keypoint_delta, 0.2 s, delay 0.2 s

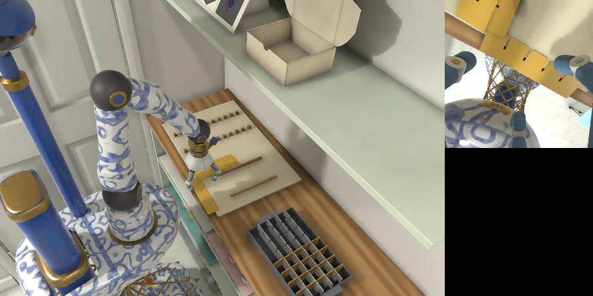R -95 1033 859, -4 99 10, 45 11 -89, 89, tips 0 -57 147, 42 24 147, -45 26 147. Base. Camera 1126, -1 72 70, 100 1 0

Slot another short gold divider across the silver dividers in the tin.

R500509500510502478489497521t500513500i490494491m510493495 B500500500
